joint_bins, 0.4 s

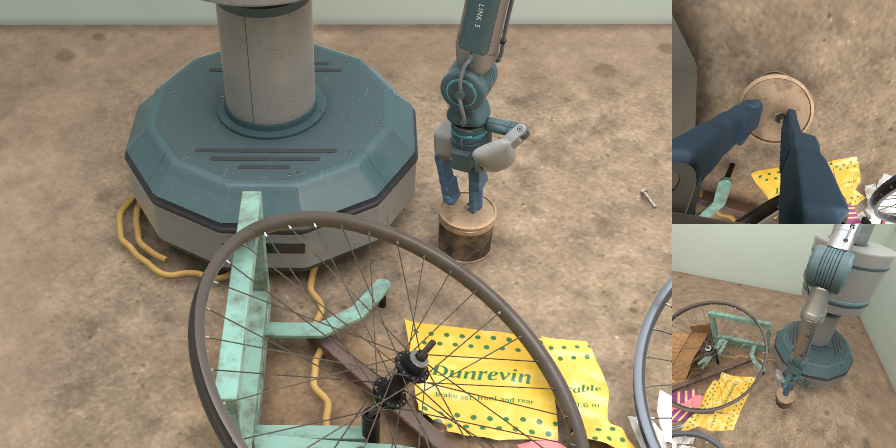R joints -71 115 71 5 -12 95, 154 357 107, 5 9 -99, 48 87 10, 28. Torso joints 10. Camera 1488 171 1285, -73 -3 -68, -2 100 -2

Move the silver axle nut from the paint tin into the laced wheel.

128 129 125 129 130 127 81 128
